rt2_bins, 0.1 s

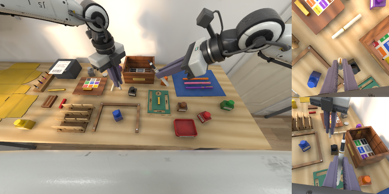R 440 -58 182, 30 64 -71, 91 -42 0, 12. L 464 135 99, -2 -2 -100, 82 -57 -1, 13. Base. Head 0 56. Camera 141 0 454, 56 0 -83, 0 -100 0

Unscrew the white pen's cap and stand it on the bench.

0 128 128 128 128 128 128 255 127 128 118 128 128 128 255 128 128 128 128 128
